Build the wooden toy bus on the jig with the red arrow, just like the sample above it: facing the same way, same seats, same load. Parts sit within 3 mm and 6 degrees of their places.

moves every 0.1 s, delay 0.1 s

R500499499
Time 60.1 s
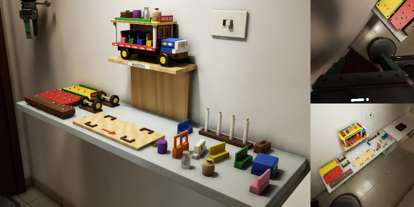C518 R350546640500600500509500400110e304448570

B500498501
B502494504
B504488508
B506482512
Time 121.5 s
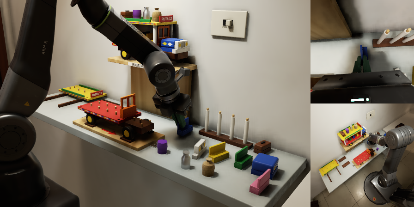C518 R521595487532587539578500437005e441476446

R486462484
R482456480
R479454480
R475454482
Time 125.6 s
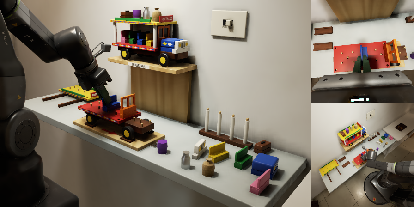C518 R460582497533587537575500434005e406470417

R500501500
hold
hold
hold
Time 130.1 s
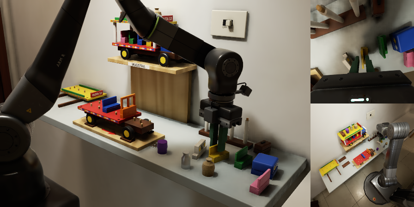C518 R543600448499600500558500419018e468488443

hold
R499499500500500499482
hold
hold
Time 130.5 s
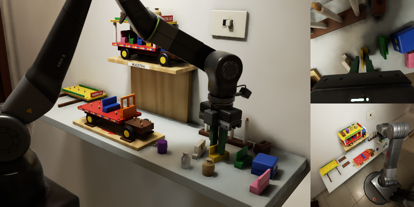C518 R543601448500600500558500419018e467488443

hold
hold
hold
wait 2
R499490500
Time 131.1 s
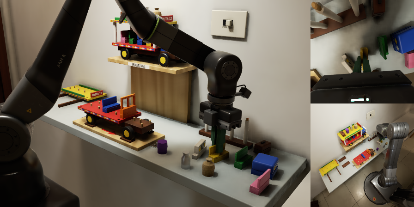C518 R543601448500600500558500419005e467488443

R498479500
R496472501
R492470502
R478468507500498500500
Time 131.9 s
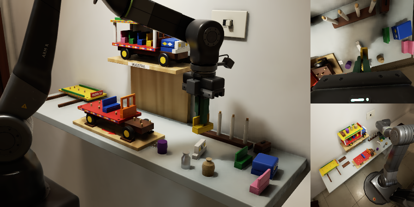C518 R525578454501600500562499422005e441475440

R447471523500496501500
R448472525501495501500
R449474528501495501500
R450476532500496501500
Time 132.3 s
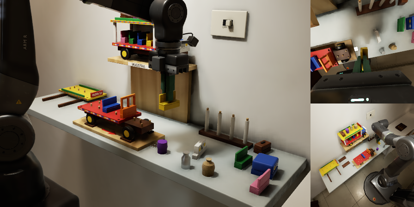C518 R503565464500600500567500426005e420470434

R451480536500495501500
R454486539500495501500
R457494540501495501500
R463507537501496501500
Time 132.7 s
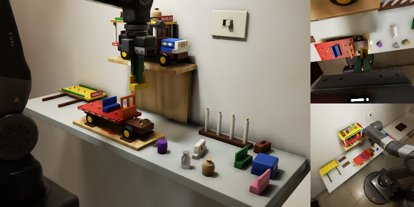C518 R484558478500600499572499430005e411469429

R471521530501497501500
R481531521
R489534512500499500500
R495530506500499500500
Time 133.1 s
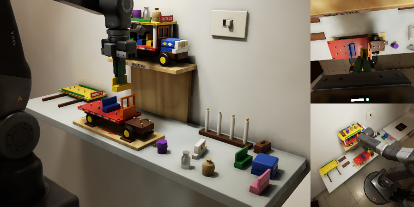C518 R471567491500600500575500434005e413469432

R498523502
R499512500
hold
hold
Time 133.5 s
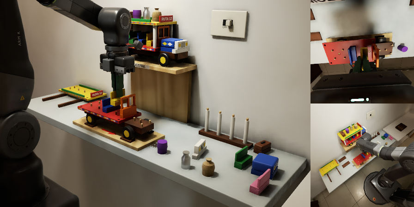C518 R470576492500600500576500435005e414470435

R500500500
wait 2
R501500499
hold
R501500500
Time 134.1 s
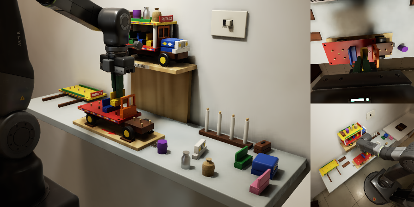C518 R470576492500600500576500435005e414470435

R500500500
hold
hold
R499505500
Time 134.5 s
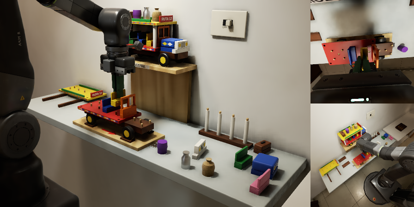C518 R470576492500600500576500435005e415470435

R499510500
R499511500
R499509500
R500507500
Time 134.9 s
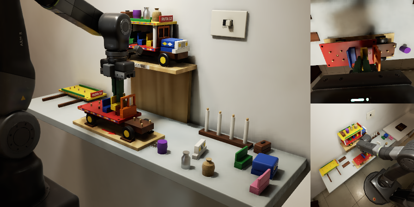C518 R470580492500600500576500435005e416470437

R500505500
R500504499
R500503499
hold
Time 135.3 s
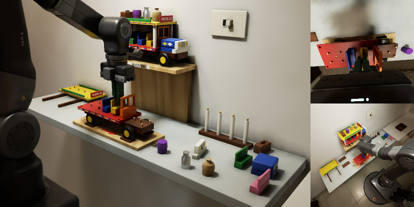C518 R470582492500600500576500435005e417470438

hold
hold
R499502500
R499505500500500499515
R500504500500500499510
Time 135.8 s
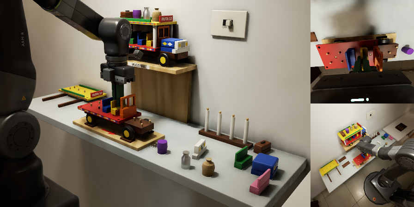C518 R470583492500600500576500435005e417470439

hold
hold
hold
hold
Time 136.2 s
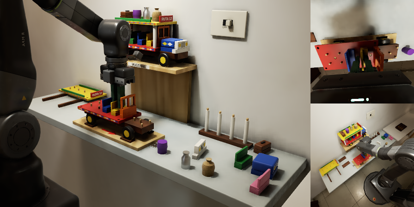C518 R470584492501600500576500435015e417470439

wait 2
R500490500
R500478499
R502466496
R506460491500500500503
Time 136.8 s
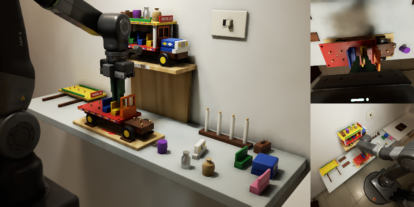C518 R470577492501600500576500435015e415470437

R514467480
R523479470500500501500
R532495465500501501500
R540507464
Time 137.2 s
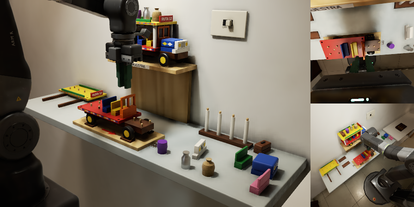C518 R480565480500600501575501434018e412469430

R547514466
R551516468
R553517470499501499500
R553517471
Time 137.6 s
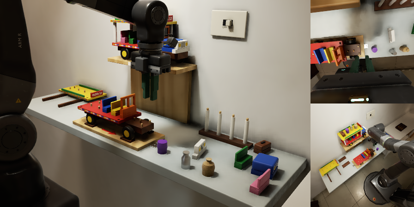C518 R499571468499600501575501434018e420470435

R553517472
R554517473500501499500
R554518474
R554518474
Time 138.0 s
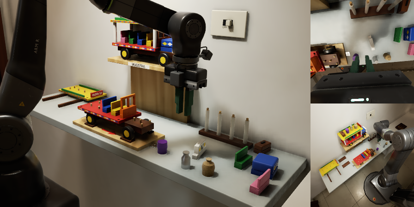C518 R525579454499600501574501433018e445476441

R554518474499501500500
R554518475
R550518477
R544517480
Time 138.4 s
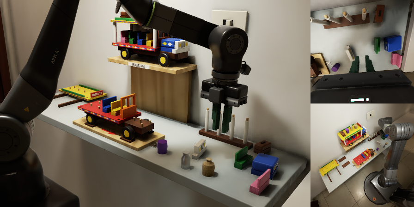C518 R549586444499600500573501432018e466487440

R529516487
R515514493
R505508497
hold
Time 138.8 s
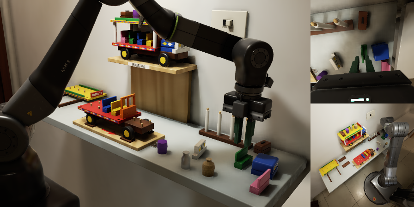C518 R557592440499600500573501432018e474492440

hold
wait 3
R498498500
hold
hold
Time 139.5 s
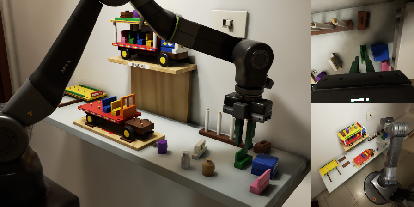C518 R557592440499600500573501432018e475492440

hold
R499508501500501499500
R499516502
R499519501
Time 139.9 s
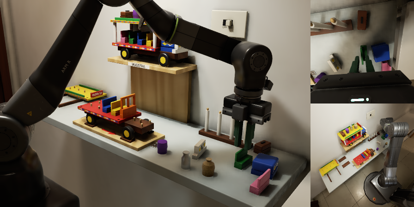C518 R557596440500600500573500431018e476493440

R499517500
R499510500
hold
hold
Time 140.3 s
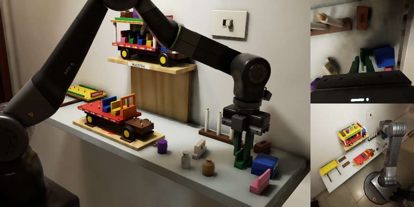C518 R557601440500600500573500431018e478495441

R498499500500500500482
hold
hold
hold
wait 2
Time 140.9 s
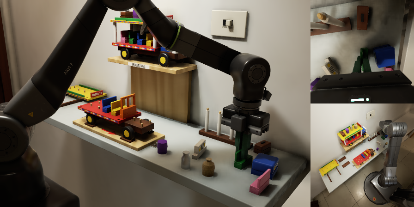C518 R557601440500600500573500431005e478495441

hold
hold
R499489500
R499479500
R498474501
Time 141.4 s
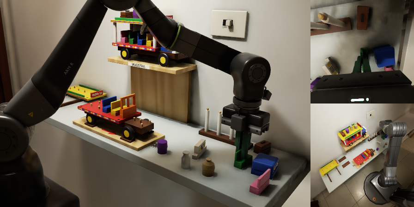C518 R557598440500600500573500431005e476493440

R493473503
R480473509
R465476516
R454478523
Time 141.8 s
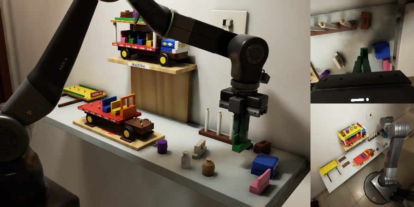C518 R554588442500600500573500431005e470489440

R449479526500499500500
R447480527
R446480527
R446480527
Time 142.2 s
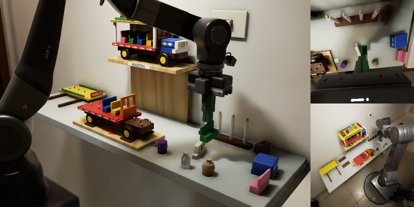C518 R532579453501600500573499432000e450478441

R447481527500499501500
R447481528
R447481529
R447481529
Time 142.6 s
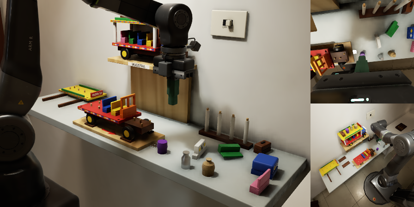C518 R506570466501600500574499433000e425471437

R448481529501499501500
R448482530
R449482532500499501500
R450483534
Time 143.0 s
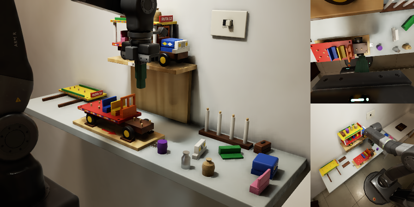C518 R483562479501600500574499433000e411469429

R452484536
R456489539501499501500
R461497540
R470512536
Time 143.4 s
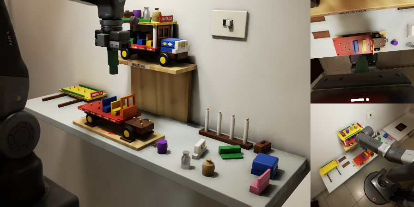C518 R465556493501600500575499434000e408469425

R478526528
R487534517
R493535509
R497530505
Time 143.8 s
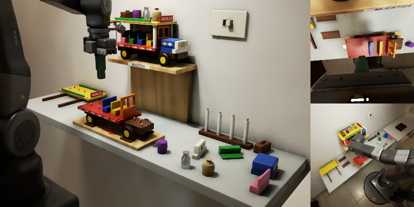C518 R455566504500600500575500434000e411469432

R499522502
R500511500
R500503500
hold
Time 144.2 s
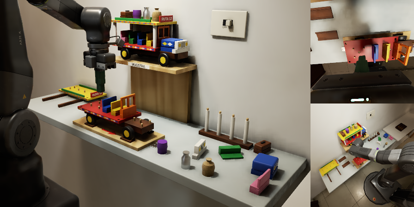C518 R454576506500600500575500434000e413470437

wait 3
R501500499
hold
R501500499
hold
